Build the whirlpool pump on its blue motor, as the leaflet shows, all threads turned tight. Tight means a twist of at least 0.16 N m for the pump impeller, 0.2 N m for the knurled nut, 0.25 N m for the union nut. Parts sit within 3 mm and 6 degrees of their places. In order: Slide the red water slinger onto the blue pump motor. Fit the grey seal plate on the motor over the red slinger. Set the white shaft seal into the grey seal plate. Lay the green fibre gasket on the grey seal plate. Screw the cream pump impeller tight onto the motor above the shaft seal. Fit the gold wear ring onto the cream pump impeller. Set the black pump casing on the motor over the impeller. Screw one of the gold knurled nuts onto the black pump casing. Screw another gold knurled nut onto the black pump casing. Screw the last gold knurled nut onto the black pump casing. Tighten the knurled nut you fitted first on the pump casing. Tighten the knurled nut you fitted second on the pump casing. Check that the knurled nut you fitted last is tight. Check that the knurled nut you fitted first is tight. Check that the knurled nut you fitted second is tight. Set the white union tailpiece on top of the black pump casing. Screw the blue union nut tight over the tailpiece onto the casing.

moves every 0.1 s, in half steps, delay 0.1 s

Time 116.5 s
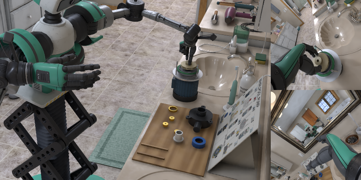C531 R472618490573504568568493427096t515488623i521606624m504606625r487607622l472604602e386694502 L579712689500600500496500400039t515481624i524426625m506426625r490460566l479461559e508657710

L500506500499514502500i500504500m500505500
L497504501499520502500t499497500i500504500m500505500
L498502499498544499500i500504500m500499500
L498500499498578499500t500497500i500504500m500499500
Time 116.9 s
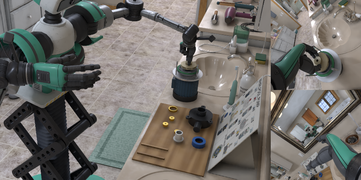C531 R472618490573504568568493427096t515488623i521606624m504606625r487607622l472604602e386694502 L579713689499600500485499401030t515476624i524432625m506432625r490460566l479461559e506657711

L498500499497604501500t500501500i499500500m500501500
L498500499497612501500t500495499i499503499m500505499r500500499e419490556
L498500499498612499500t501488497i499506498m500508498r500500497l501499498
L499500497498612499500t501484496i500509498m500509497e421496542
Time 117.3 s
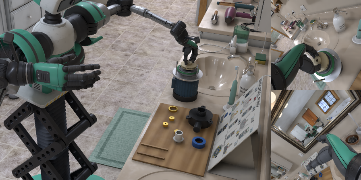C531 R472618490573504568568493427096t515488623i521606624m504606625r487607622l472604602e386694502 L579713689499600500424499435029t516475624i523432625m506432625r490460565l479461559e493655721

L499500497498608499500r500500497l501500497
L498500499496602498500i499509498m500509497r500500497l500500498
L498500499496596500500l500500498e468504512
L498500499496590500500r500500497l500500498
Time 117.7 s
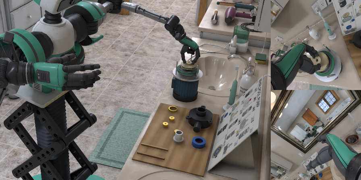C531 R472618490573504568568493427096t515488623i521606624m504606625r487607622l472604602e386694502 L579713690499600500400499503026t515474623i524433625m506432625r490460561l479461556e481654727

L499500497496590498500l500499498
L498500499498590499500r500499497l500499498
L500500500498592499500
L500500500497596501500l500499498
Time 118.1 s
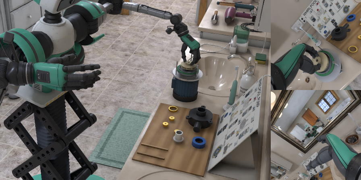C531 R472618490573504568568493427096t515488623i521606624m504606625r487607622l472604602e386694502 L579713690499600500421499561026t515474624i523433625m506432625r490460558l478460553e481655727

L500500500497604501500r499499498
L500500500498610499500
L499500502498612499500
L501498503498612499500r500498499l500499499
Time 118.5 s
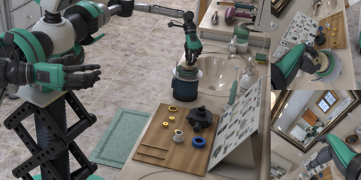C531 R472618490573504568568493427096t515488623i521606624m504606625r487607622l472604602e386693502 L579713690500600500482500598026t516474624i523433625m506433625r490459556l478459552e495655720

L501498503499614502500
L502498501499596502500
L500498500500556500500
hold
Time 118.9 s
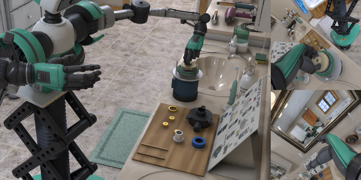C531 R472618489573504568568493427096t515488623i521606624m504606625r487607622l472604602e386693502 L579713689499600499550502586026t517474624i524433625m506433625r490457556l478458551e514656703

hold
hold
hold
L501498503502498501500t499488497i499507498m500507497
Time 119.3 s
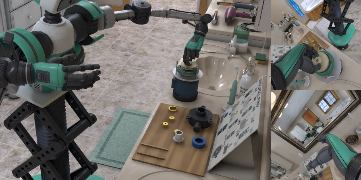C531 R472618490573504568568493427096t515488623i521606624m504606625r487607622l472604602e386693502 L579713689500600499553501585026t517474624i524433625m506433625r490457556l478458551e515656701

L501496503502496501500t499495499i500503499m500503499
L499494502500492500500t500501500i500499500m500499500
L499492502500480500500
L500494500500446500500t500502500i500498500m500499500
